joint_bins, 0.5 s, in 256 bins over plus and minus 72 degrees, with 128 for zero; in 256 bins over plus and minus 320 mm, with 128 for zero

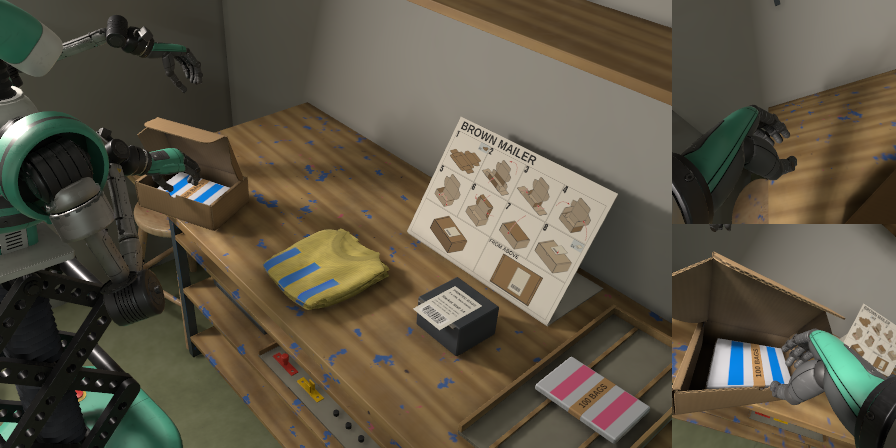R joints 15 22 -51 140 -25 -93 61, 392 -33 108, 34 13 -93, 93 -17 31, 45, tips 16 22 124, 21 94 126, 4 71 125, -13 74 122, -28 74 109. L joints 63 57 -46 111 56 -63 54, 584 174 234, 18 -37 -91, -98 -4 -18, 31, tips 15 -24 124, 21 -70 126, 4 -69 126, -13 -70 121, -28 -72 109. Torso joints 245. Base. Camera -389 -1398 1060, 56 59 -58, 72 -69 0

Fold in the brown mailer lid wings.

135 138 122 128 149 147 102 95 128 128 128 128 121 128 128 128 128 128 128 128 128 128 128 106 131 128 158 68 109 202 82 128 128 128 128 128 128 128 128 128 128 128 128 128 128 128 128 128 128 128
